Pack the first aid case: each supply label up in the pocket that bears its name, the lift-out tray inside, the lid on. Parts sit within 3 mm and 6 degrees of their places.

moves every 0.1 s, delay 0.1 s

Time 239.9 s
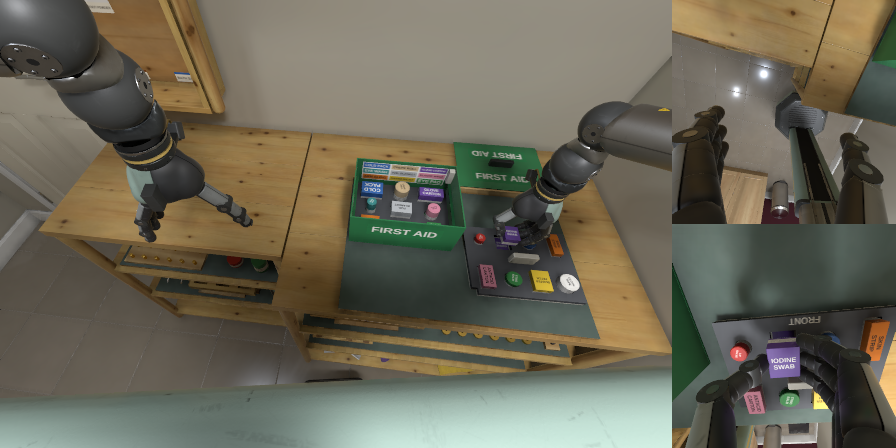C556 R607658348499600499599501489030t500476644i523523646m500524647r477523646e631552287 L443602318500600500600500505126t500576645i523426647m500426647r477426647e381509283

R499501498
hold
R499499499
hold
R499500500501498499500
R499501500501497498500
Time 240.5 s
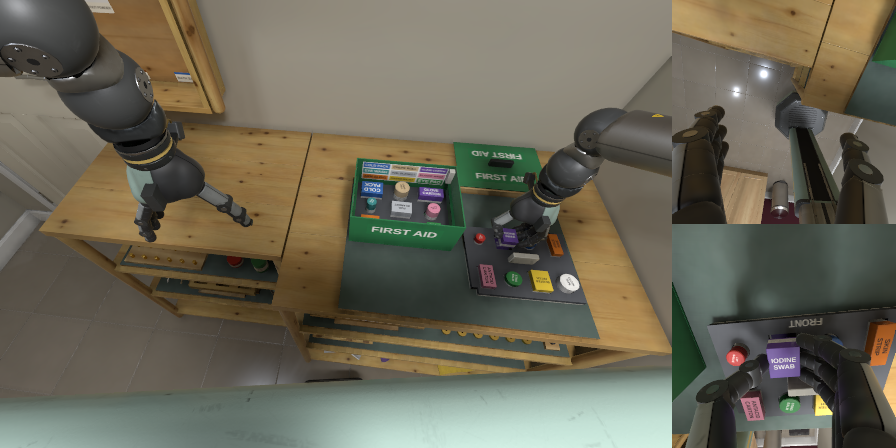C556 R607659348499600499599501489030t500476644i523523646m500524647r477523646e631553287 L443602319500600500600500505126t500576645i523426647m500426647r477426647e381509283

R499503499
R499504499
R500504499
R500504499
R499505499
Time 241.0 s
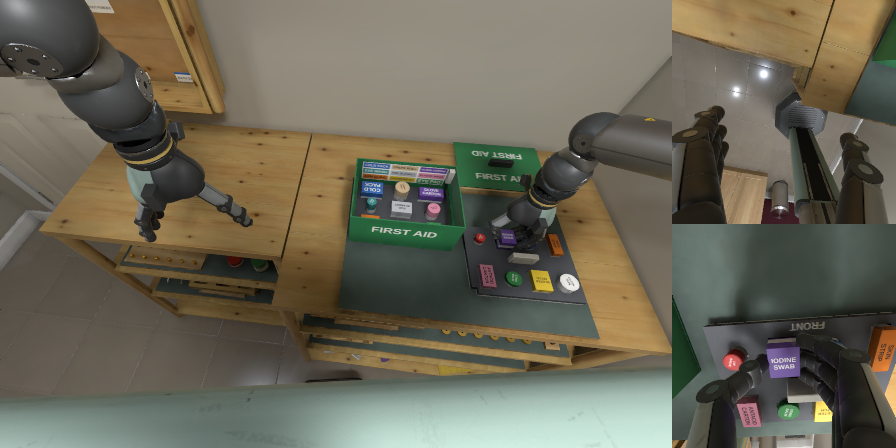C556 R607662348501600500600499491030t500476644i523523646m500524647r477523646e630554288 L443602319500600500600500505126t500576645i523426647m500426647r477426647e381509283

R499505499
R499498499
hold
hold
hold
